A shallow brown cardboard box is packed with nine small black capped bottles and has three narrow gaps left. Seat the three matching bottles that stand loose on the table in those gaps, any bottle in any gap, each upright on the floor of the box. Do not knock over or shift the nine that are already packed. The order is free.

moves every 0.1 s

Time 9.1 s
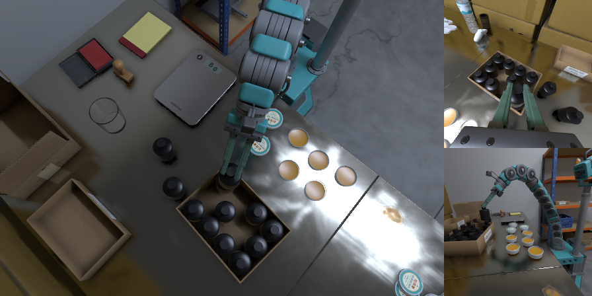C572 R506669286476570433405499532022e537649385

R520503477499495499500e489512480
R513502486
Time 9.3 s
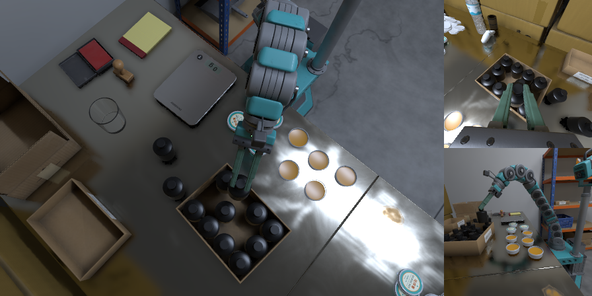C572 R511670280480570432404500528022e534652380

R506500495
R502499499
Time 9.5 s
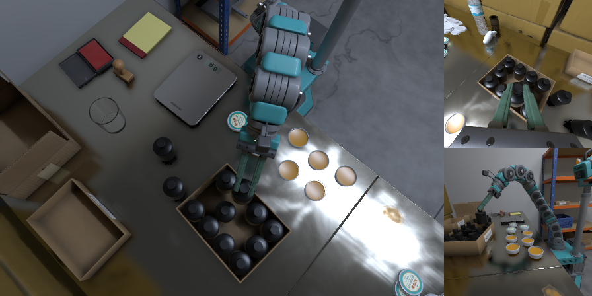C572 R512671279480570432404500528022e533653378

hold
hold
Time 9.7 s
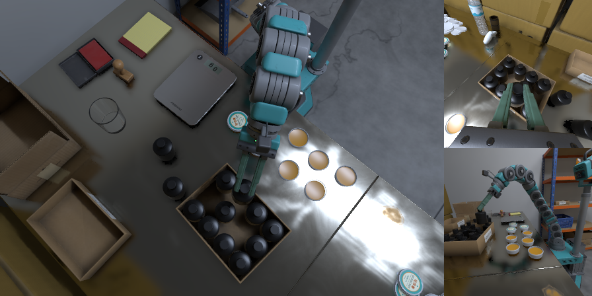C572 R512670279480570431404500528022e533653378

R500502501
R500506500
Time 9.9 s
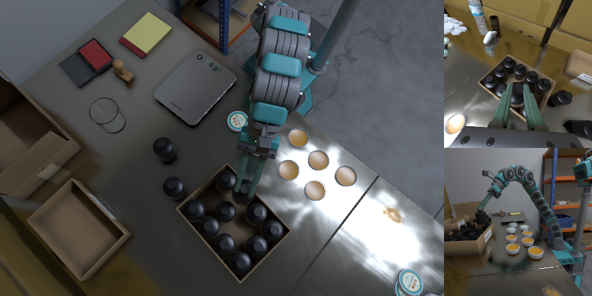C572 R513671278480570431404500528022e534653378

R500510501
R500513502
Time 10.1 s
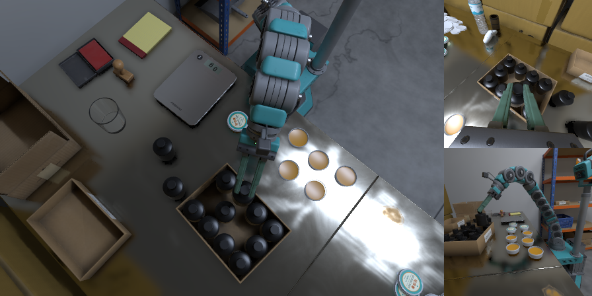C572 R512674278480570432404500528022e537653379

R500512502
R500515502
